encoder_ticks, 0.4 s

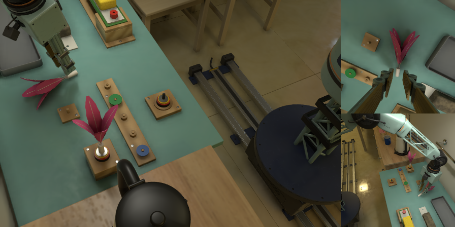R joints 20 67 64 -9 59 146, 903 -366 72, -20 -7 -98, 33 -95 0, 30. Torso joints 190. Base. Camera 1017 366 829, -33 -48 -81, -88 47 8
2276,2806,2775,1949,2723,3709,30,190,0,0,2048

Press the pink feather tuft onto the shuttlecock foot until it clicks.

2278,2818,2785,1946,2698,3714,30,190,0,0,2048
